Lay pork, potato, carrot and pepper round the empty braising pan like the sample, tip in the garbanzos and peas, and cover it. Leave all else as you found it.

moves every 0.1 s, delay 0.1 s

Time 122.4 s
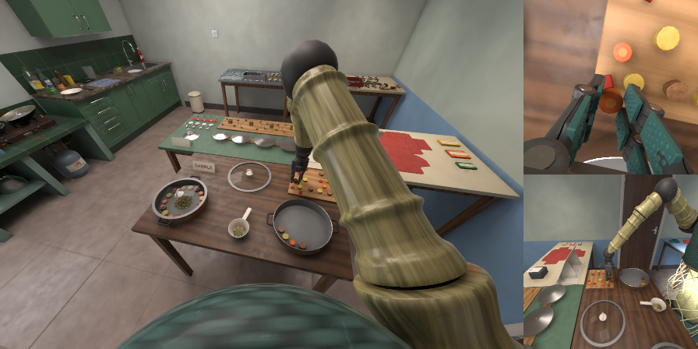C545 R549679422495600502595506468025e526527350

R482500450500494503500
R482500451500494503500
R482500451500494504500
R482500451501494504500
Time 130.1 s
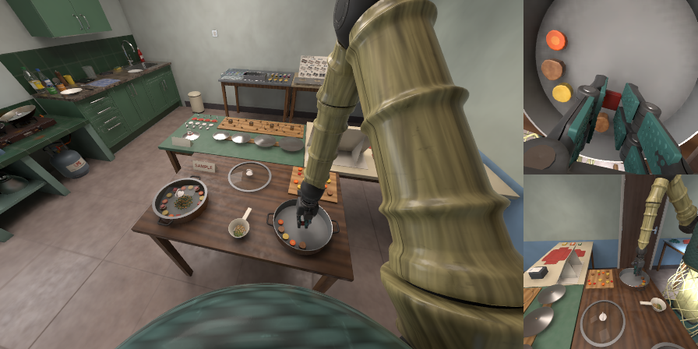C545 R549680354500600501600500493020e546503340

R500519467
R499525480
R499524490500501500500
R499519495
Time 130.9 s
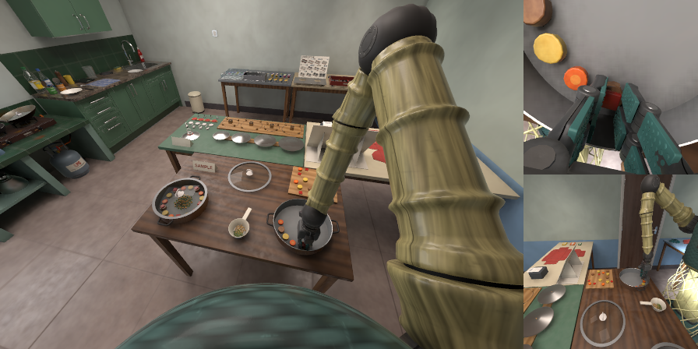C545 R549693337500600500599500488020e564517349

hold
hold
R500500500500500500510
R500500500500500500507
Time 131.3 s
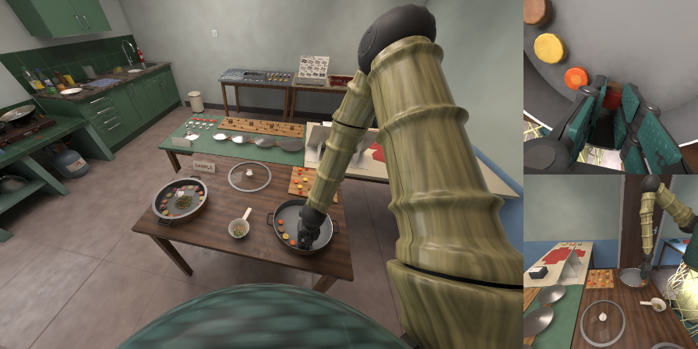C545 R549693337500600500599500488020e564517349

hold
hold
R500491500
R500477501
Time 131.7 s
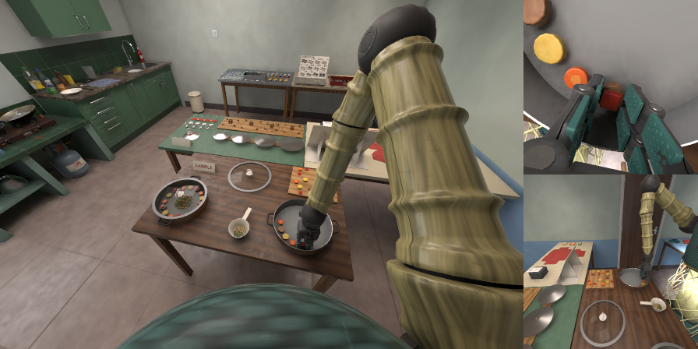C545 R549693337500600500599500488027e564517349

R500465503
R500458506
R501464514
R503481525500499500500
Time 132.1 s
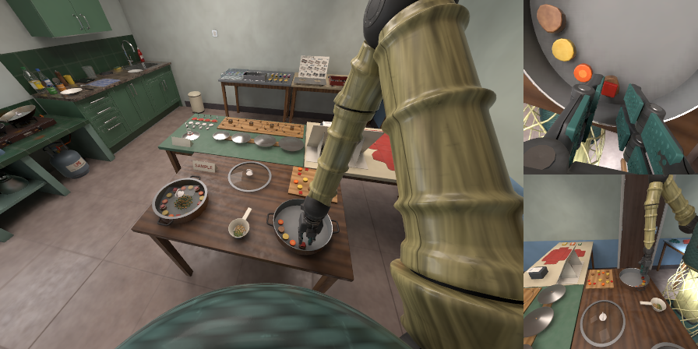C545 R549679339500600500599500488027e557502340

R505496537499498500500
R507505548499498500500
R506508554500498500511e473516509
R505508554501498500500e475519511
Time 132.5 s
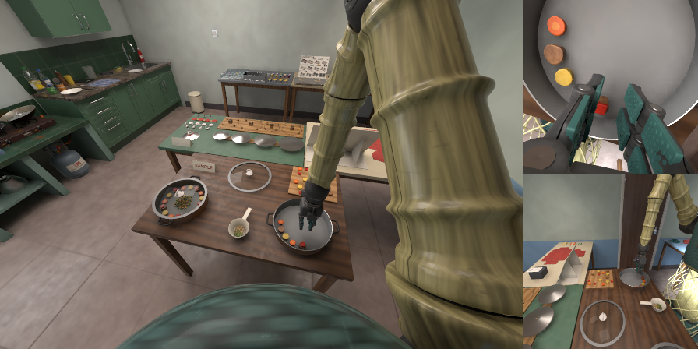C545 R551675354500600500600500491027e545499336

R506507554501497500500e480520512
R507507555e485522512
R507508554500498499500e488524513
R506508554501497499500e491525514
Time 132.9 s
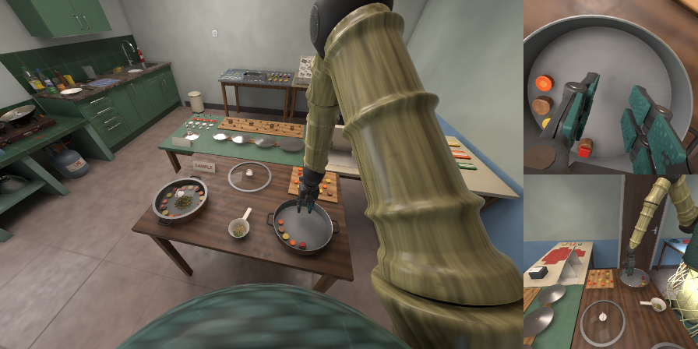C545 R554678378499600500600501494038e536508341

R506507554501498500500e493526515
R507508554501498500500e495528515
R507508554501498500500
R506508554501498500500
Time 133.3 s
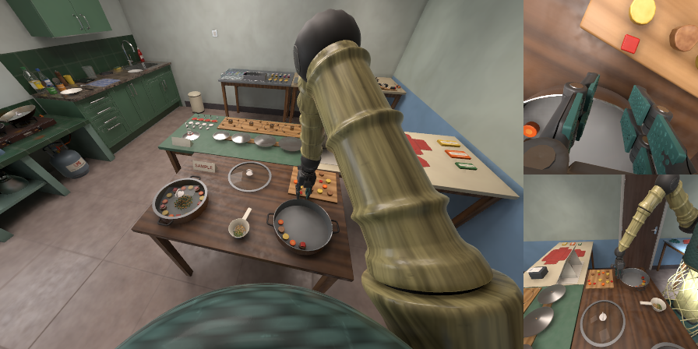C545 R556682402500600499600500498038e532520348

R506506548501498500500
R505505536501498500500
R503503522
R501501509
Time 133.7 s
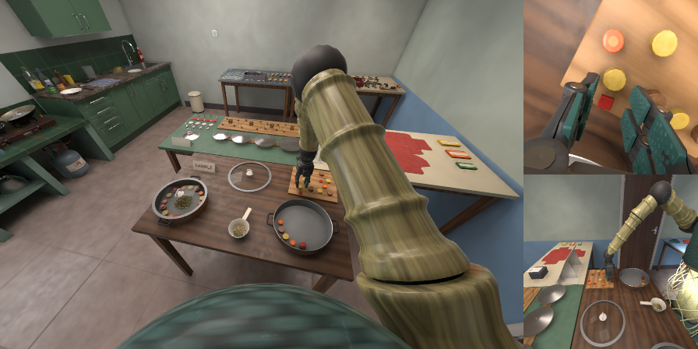C545 R558684423500600499600500501038e533532353

hold
hold
R500509500
R500518499
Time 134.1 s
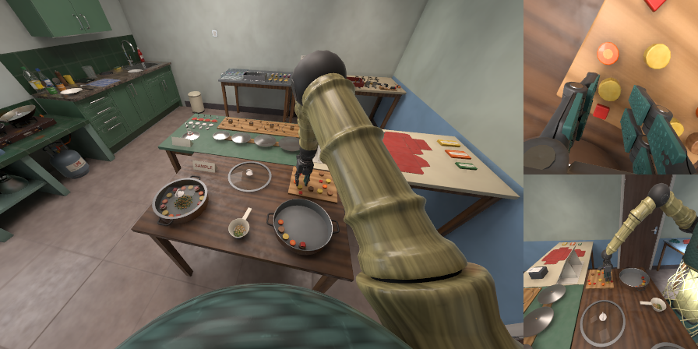C545 R559685425500600500600500501038e533533354

R499521499
R499517500e498514504
R499509499
hold
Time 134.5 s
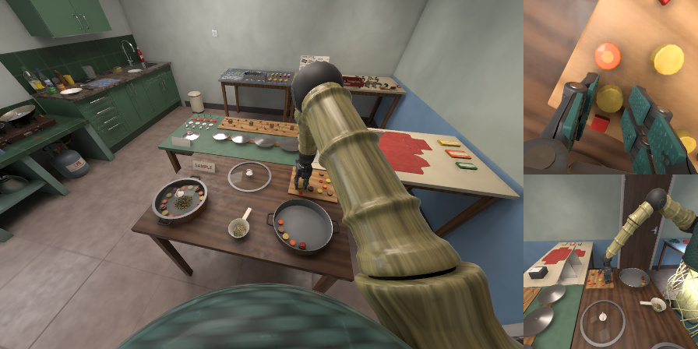C545 R559693425500600500600500501038e533539356

hold
R501500500500500500489
hold
hold
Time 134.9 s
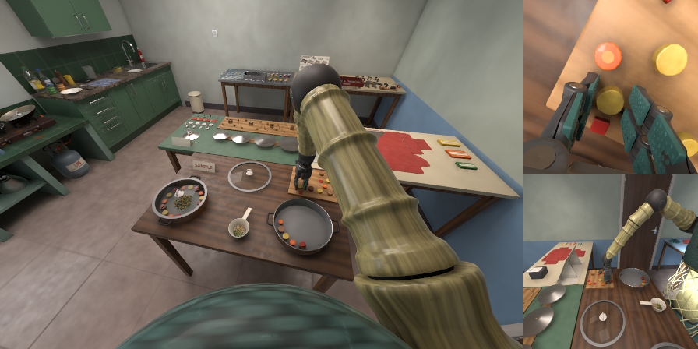C545 R559693425500600500600500501038e533540357

R499500499
hold
hold
hold
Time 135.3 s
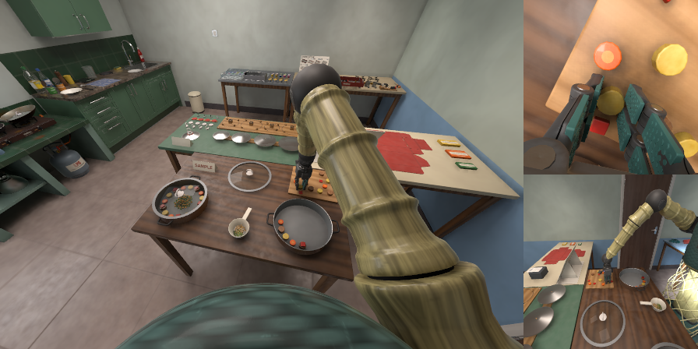C545 R559693425500600500600500501028e533540357

R500487500
R499474499
R496468492500503500500
R491470484500506501500
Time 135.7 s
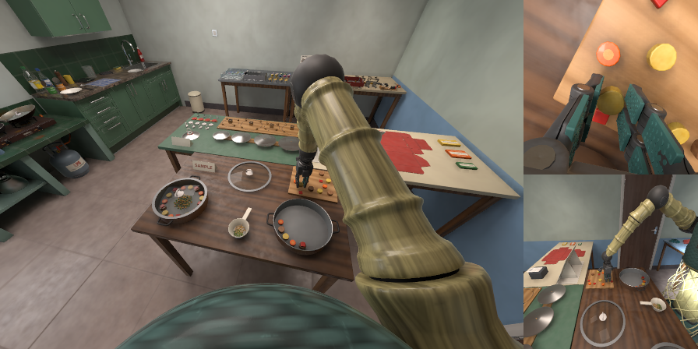C545 R558686424500600500600500501028e533535355

R486479473501510503500
R481490463501514504500
R479497457501516504500e495475487
R477499456501516504500e498476487
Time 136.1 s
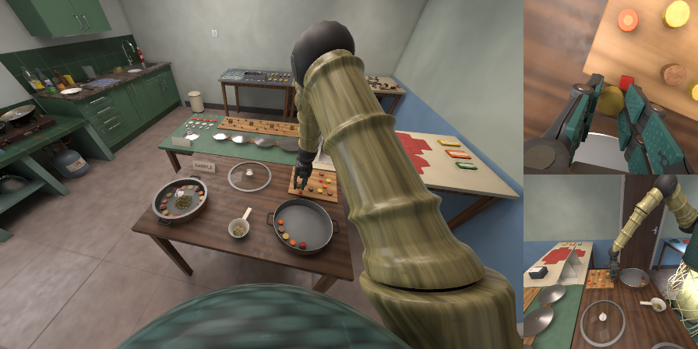C545 R551679411495600502598505483028e531522349

R476499455501517504500e506477488
R477500455501517505500e513478490
R478500456501516505500e520480492
R477502457501516504500
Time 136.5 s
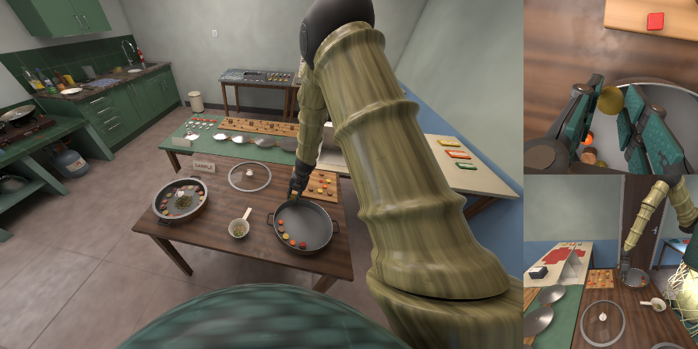C545 R542679391490599507590512459028e533512343

R479511463501514504500
R482520471500511504500
R488529484500507503500
R493533495
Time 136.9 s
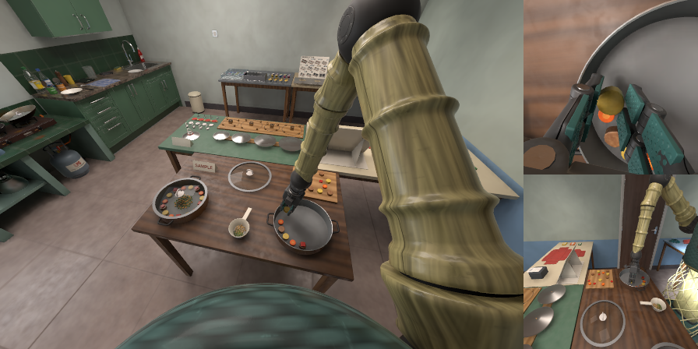C545 R533685377486599510580517442028e550510345

R495528500
R495519502
R497509501
hold
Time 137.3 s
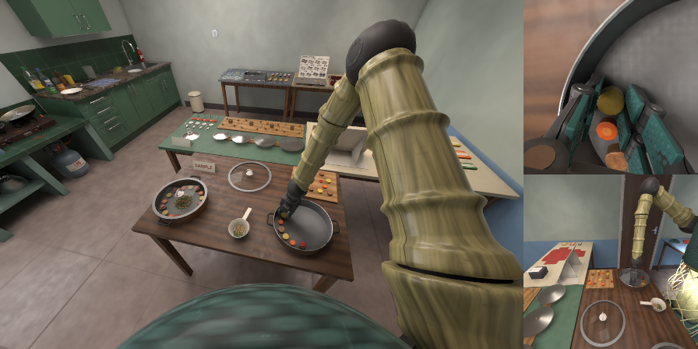C545 R531696376486598510579517442029e560522352

hold
R501500500500500500506
hold
hold
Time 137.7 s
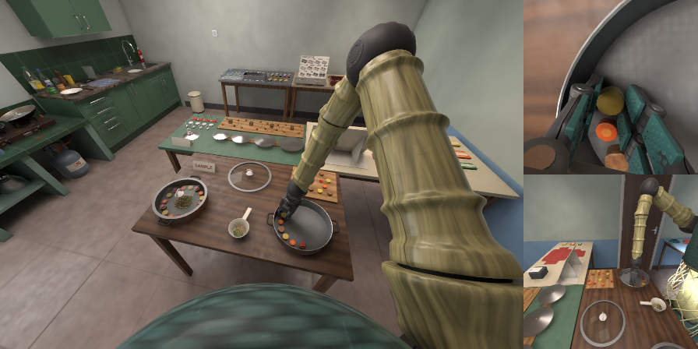C545 R531696376486598511579518442033e561522352

hold
R500492500
R501478499
R504467500
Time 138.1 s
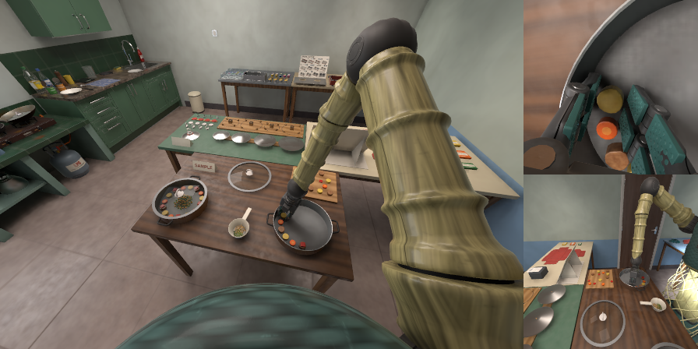C545 R531694376486598511579518442034e560521351

R509462502500501499500
R517469511499502499500
R525484525498502499500
R530496535498503498500e459507500
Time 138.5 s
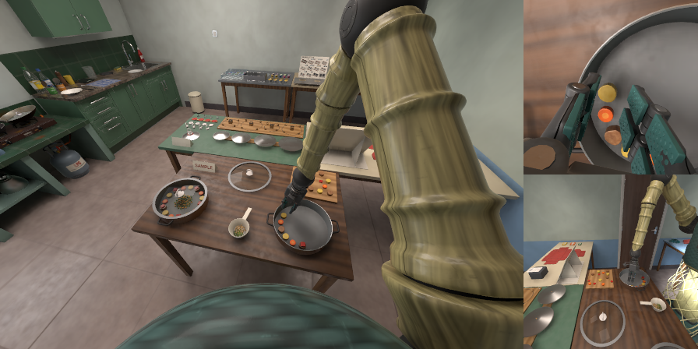C545 R537679380487599510578517440034e550507344

R533502540498504498500
R534503541498504498505
R535503541498503497500
R535504541499503497500
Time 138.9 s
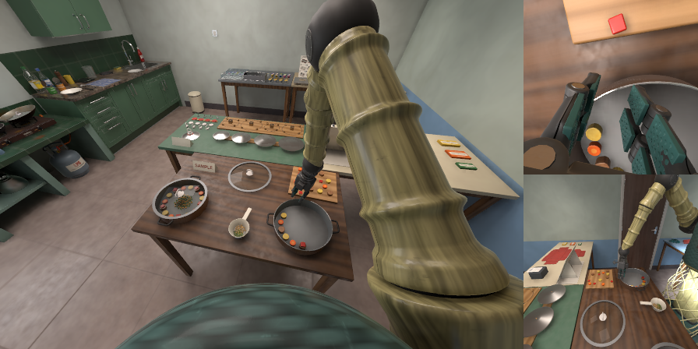C545 R552680397490599507575513436039e536513345

R534505541499504498500
R534504541499504498500
R534504541499504497500e500531514
R534504541499504497500e503532514
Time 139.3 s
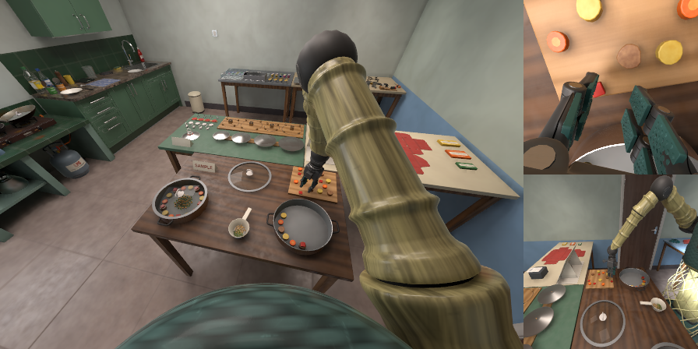C545 R567681416493600505572509431039e534525351

R534504541499504498500e509534515
R535504541499503498500
R535504541499503498500
R535504541499504497500
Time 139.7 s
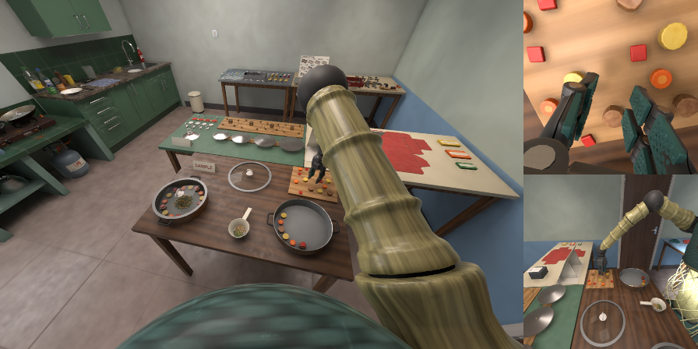C545 R582683434496600502569504428039e538540358

R534504541499504497500
R529504536500503498500
R523503527500502499500
R515502516501502499500
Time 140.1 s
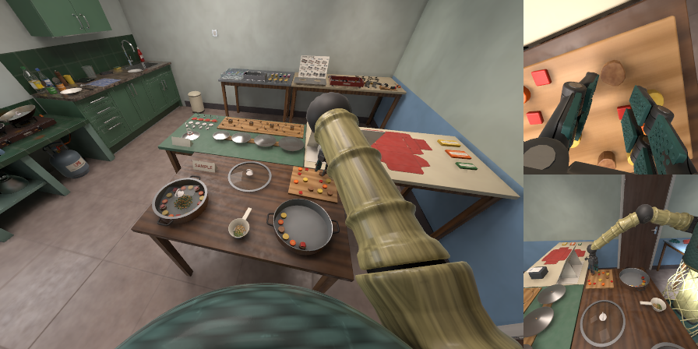C545 R595684451499600499565500424039e548557363

R506500506
R500499501501500500500
R499499500
hold
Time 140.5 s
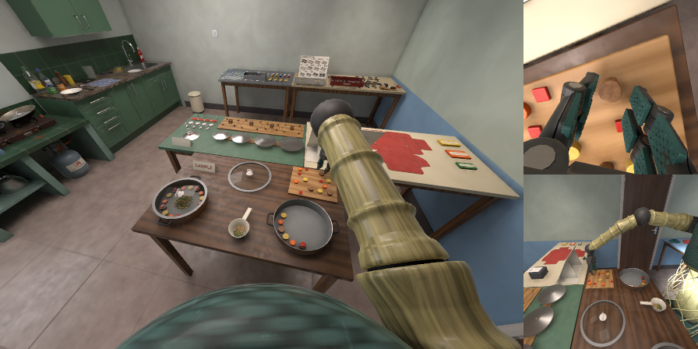C545 R598685454500600500564500423039e552561364

R500505500
R499513500
R498518499
R499519499e499516502
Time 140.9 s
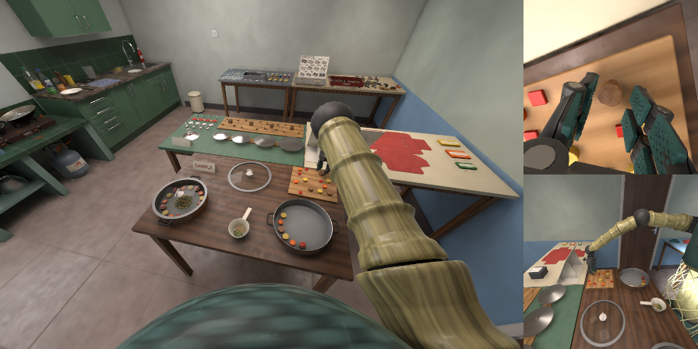C545 R598688454500600500564500423039e552563364

R500513500
hold
R499500500
R499499500500500500488
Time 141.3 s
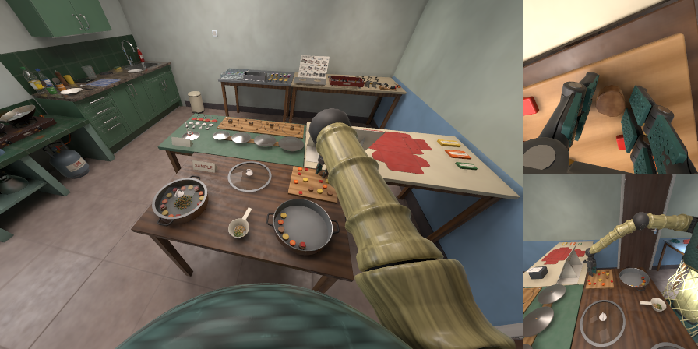C545 R598693454500600500564500424039e552569365

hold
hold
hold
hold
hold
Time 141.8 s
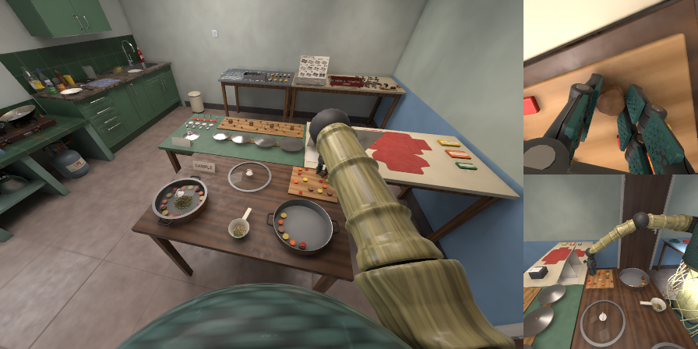C545 R598693454500600500564500424029e552569365

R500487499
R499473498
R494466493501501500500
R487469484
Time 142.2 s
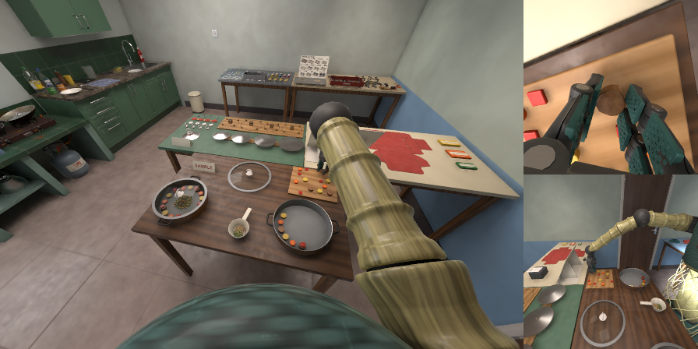C545 R597686453500600500564500423029e551564364

R479479474501502501500
R472491465502503501497e472462488
R469498460502503501500e471466487
R467498459501502502500e475469487
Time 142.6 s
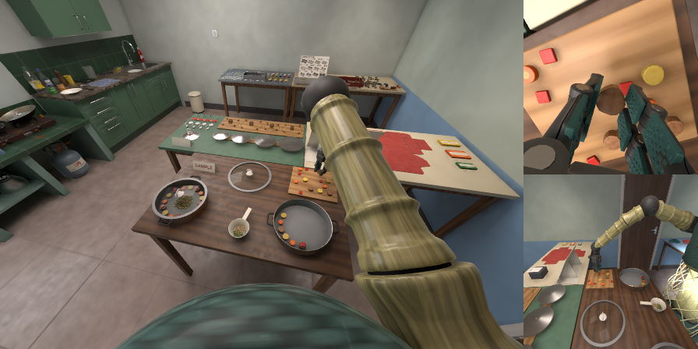C545 R587679441498600504561504421029e542546360

R467499459501502502500
R468500460501503502500
R468500460501503502500
R468499460502503501500
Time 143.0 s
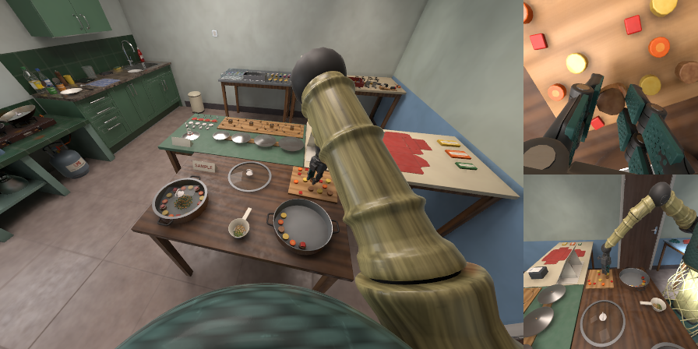C545 R573679423496600507558508419029e533532354

R468499459502503501500
R468499459501503502500e494475486
R468500460501503502500e498476487
R468500460502503502500e505475487
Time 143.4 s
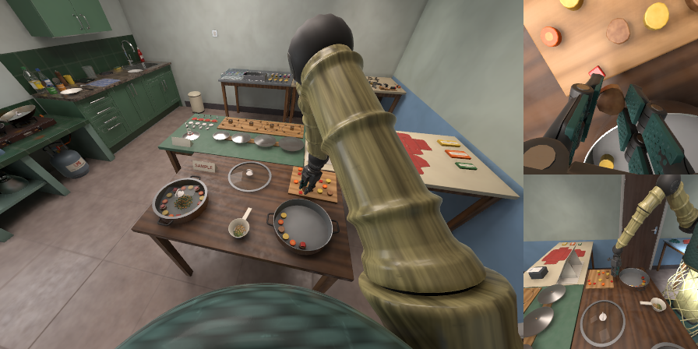C545 R559679405494599510554512417029e529520347

R468500460502503502500e513477489
R469502461501502502500e524480493
R473509468501502502500e538490501
R477516475501502502500e555502508
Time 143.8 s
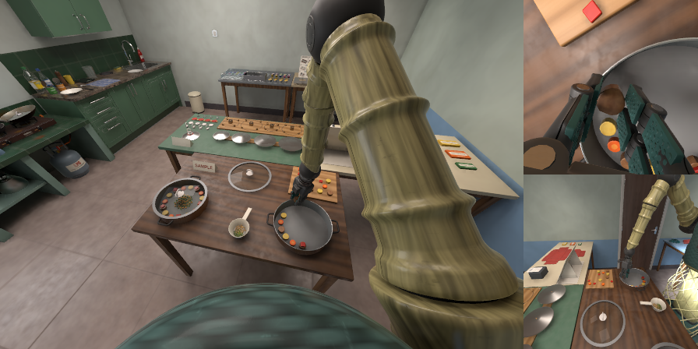C545 R546679388493599514550516415029e536509343

R484525484e568517515
R490532494e570532520
R495532499500500501500e553536519
R497524503e528527512
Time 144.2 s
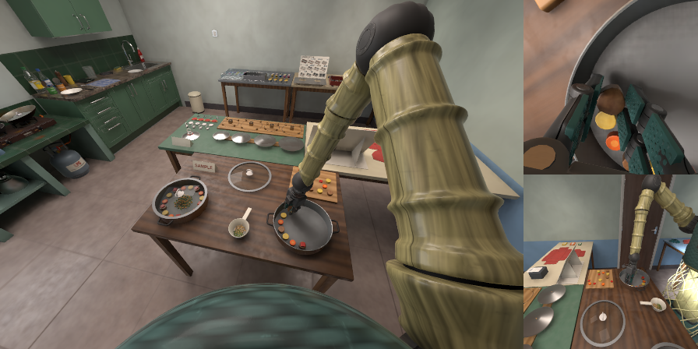C545 R539691382492599515548517414029e562516349

R498512503e513515506
Re506506502
hold
hold
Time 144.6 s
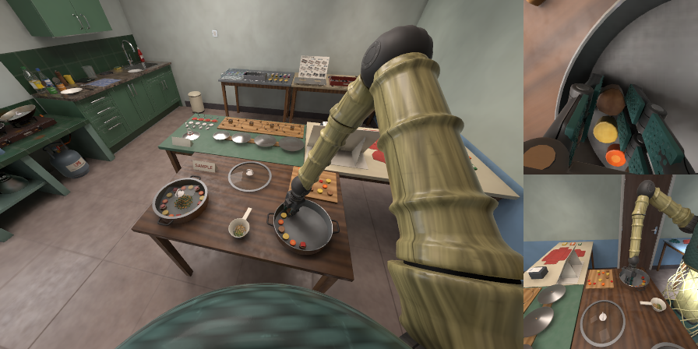C545 R539696383492598515548517414029e570524352

hold
R499500500500500500506
hold
hold
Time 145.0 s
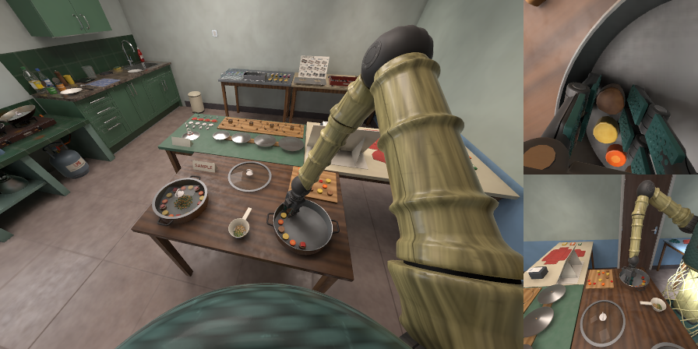C545 R539696383491598515548518414035e570524352

R501490500
R501477499
R501466498
R502460496
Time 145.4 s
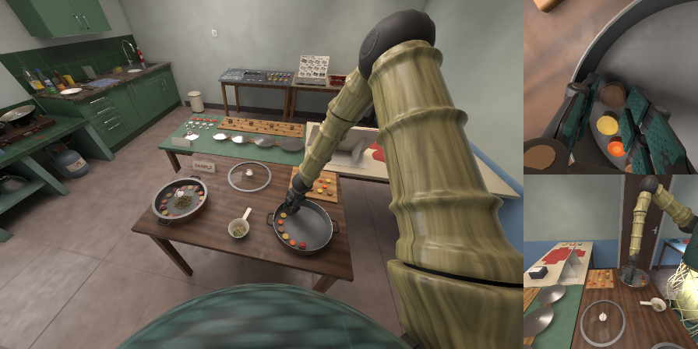C545 R539689382491598515548518414035e565518350

R505467504499502499500e424470477
R508482515498503499500e424491485
R510495529497504498500e428513494
R511503542496505498500e442527503
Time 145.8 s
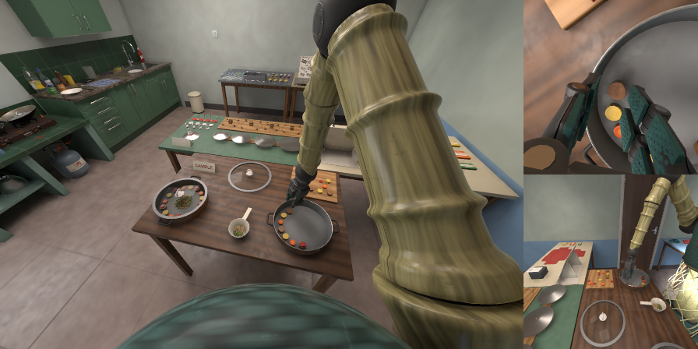C545 R542677387492599514546516413035e538507341

R512507548496506498500e467532511
R513508549496507498500e490531515
R514508549496507498500e504529517
R514508550497506498500e507531518
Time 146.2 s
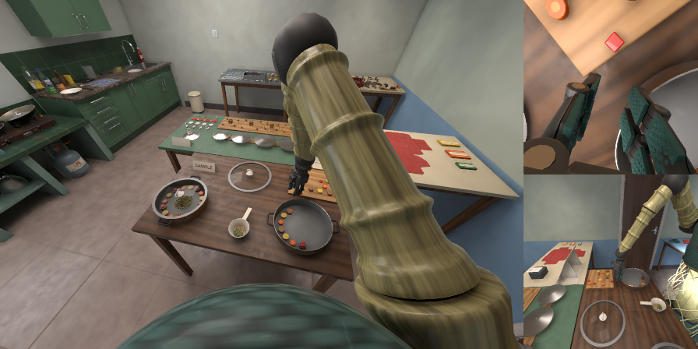C545 R547680407496600507538509408035e522519344

R513508550497506498500e510532518
R512508549497507498500e508535517
R512507543498506498500
R509506532498504499500
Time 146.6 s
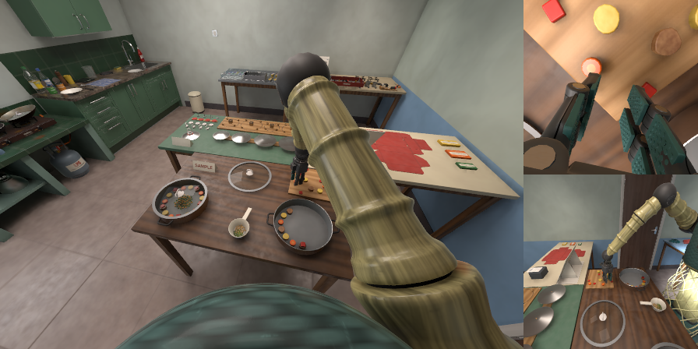C545 R553683429499600501529502404035e524534352

R505503520499503499500
hold
hold
hold
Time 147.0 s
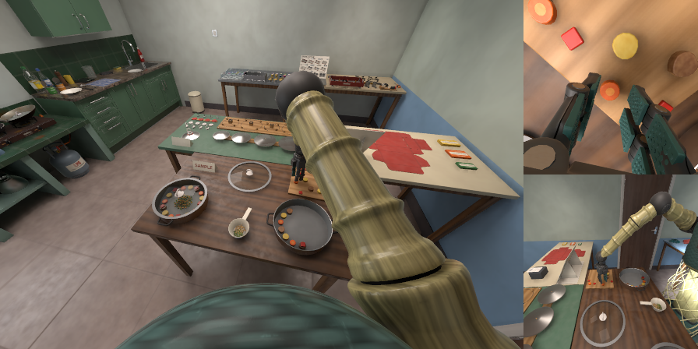C545 R554685436500600499526499403035e525543355

R500500500
R500505500
R500514499
R500520499
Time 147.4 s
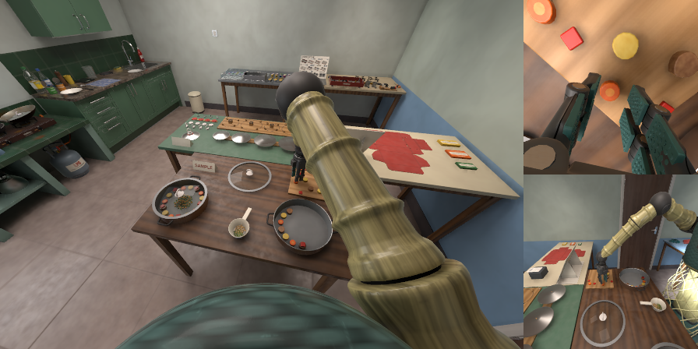C545 R554686436500600500526500403035e525543356

R500520500
R499513500
R499506499
hold
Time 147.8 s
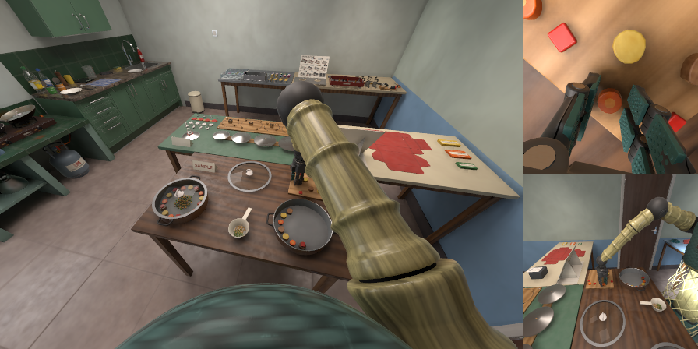C545 R554693436500600500526500403035e526549357

hold
R500499500500500500489
hold
hold
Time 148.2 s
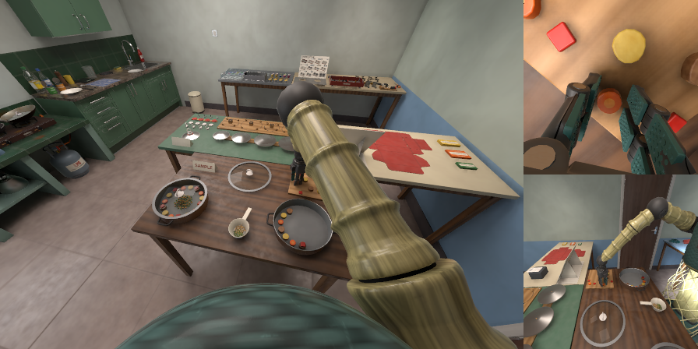C545 R554693436500600500526500403027e526549357

R500500500500500500497
hold
hold
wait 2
R499486500
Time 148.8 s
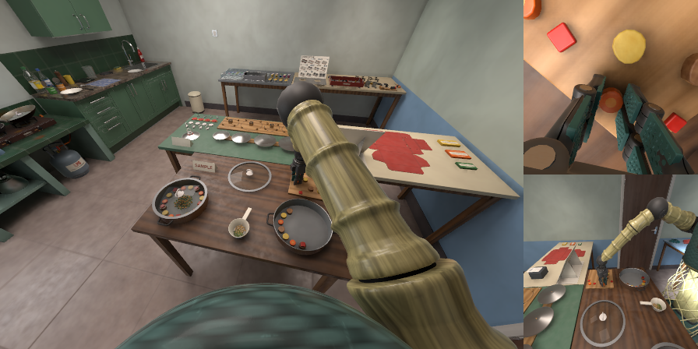C545 R555693436500600500526500403025e526549358

R499472498
R499464492501500500500
R498465484502500500500
R497476471503500501500e505457485
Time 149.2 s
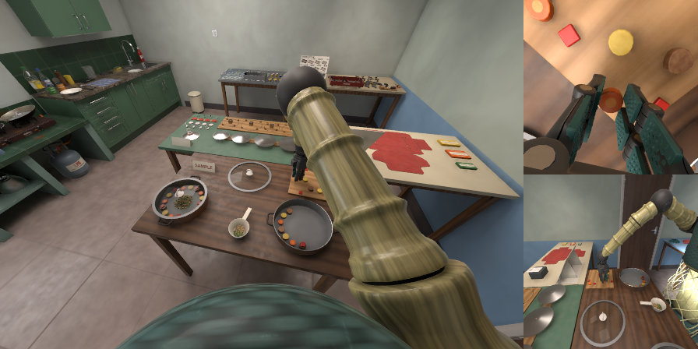C545 R554682434500600501526501403025e525540355

R495489458503501501500e511457485
R494496450504501501500
R493498448505500500500
R493499447504501500500
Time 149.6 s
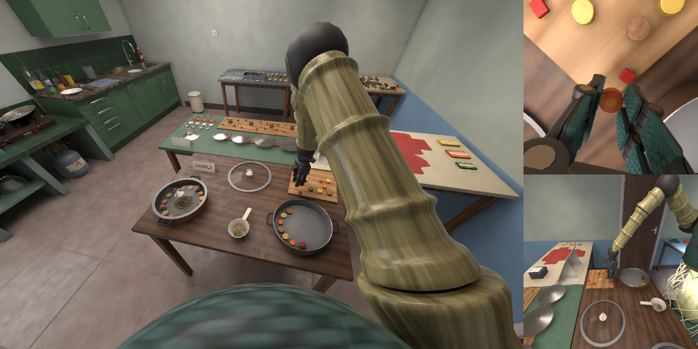C545 R552677415499600508525508403025e528522348

R493499448504501501500
R494500449504501501500
R495503453504501501500
R496513465
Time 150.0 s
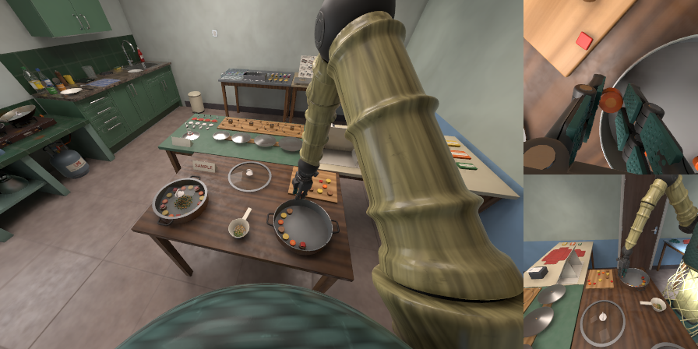C545 R550677392499599515523515404025e539509343

R497524479501500501500
R497534493
R499536501
R499530504
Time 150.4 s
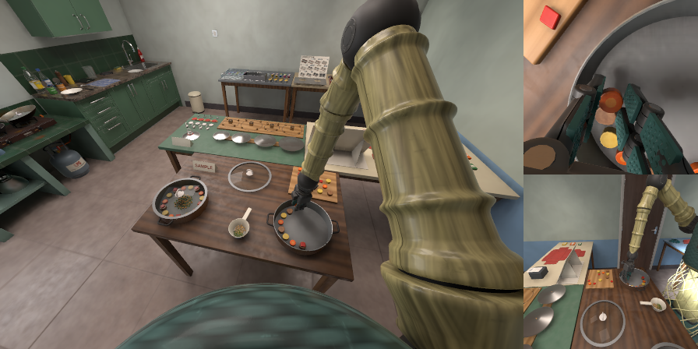C545 R548689385498598517523517404025e553513347

R499520504
R500509502
R500503500
hold
